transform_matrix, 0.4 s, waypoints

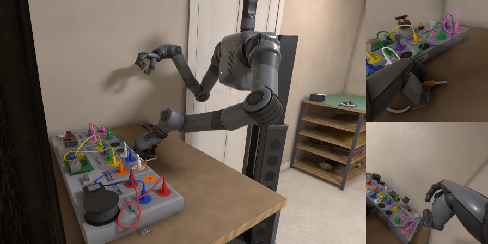R 529 -103 335, 38 40 -83, 61 57 55, 9, tips 17 29 108, 26 64 109, 6 44 75, -13 40 67. L 516 139 -2, -2 -42 -91, -97 -20 11, 0, tips 17 -34 106, 25 -56 108, 6 -44 69, -13 -41 61. Base. Camera 498 1039 408, -15 -95 -28, -99 15 4
right matrix: -0.695 0.610 0.381 0.529 0.719 0.569 0.399 -0.103 0.027 0.552 -0.834 0.335; gripper: 0.009; thumb: 0.017 0.029 0.108; index: 0.026 0.064 0.109; middle: 0.006 0.044 0.075; ring: -0.013 0.040 0.067
left matrix: 0.224 -0.974 -0.015 0.516 -0.884 -0.197 -0.424 0.139 0.410 0.109 -0.905 -0.002; gripper: 0.000; thumb: 0.017 -0.034 0.106; index: 0.025 -0.056 0.108; middle: 0.006 -0.044 0.069; ring: -0.013 -0.041 0.061
base: 0.000 0.000 0.000

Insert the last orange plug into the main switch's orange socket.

right matrix: -0.695 0.610 0.381 0.530 0.719 0.569 0.399 -0.103 0.027 0.551 -0.834 0.334; index: 0.025 0.064 0.109
left matrix: 0.226 -0.974 -0.016 0.516 -0.884 -0.198 -0.424 0.139 0.410 0.110 -0.906 0.011; thumb: 0.019 -0.049 0.100; index: 0.024 -0.042 0.100; middle: 0.006 -0.044 0.064; ring: -0.013 -0.042 0.057
